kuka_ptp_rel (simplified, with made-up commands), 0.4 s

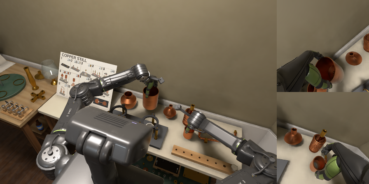R joints 96 45 -102 106 -126 68 -89, 556 -175 89, 5 16 -99, 95 -30 1, 64, tips 14 7 124, 23 87 125, 7 86 125, -10 40 66, -21 39 59. L joints 92 23 -79 73 62 -76 46, 645 91 181, 0 1 -100, -100 9 0, 85, tips 15 2 124, 25 -98 126, 6 -99 125, -10 -41 57, -22 -41 52. Torso joints 408. Base. Camera -141 -159 909, 69 29 -67, 39 -92 1

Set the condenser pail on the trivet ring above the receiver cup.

R: PTP_REL {A1 -0.30, A2 -0.09, A3 -0.12, A4 -0.13, A5 -0.32, A6 -0.21, A7 0.16}
L: PTP_REL {A1 6.46, A2 0.48, A3 3.62, A4 6.57, A5 4.89, A6 -9.35, A7 2.16}
L: GRIP(70.7)
L: SET_ring({ring_x -1.0, ring_y -1.8, ring_z -0.5})
L: SET_little({little_x -0.5, little_y -0.7, little_z -1.5})
SET_torso({t1 2.6})
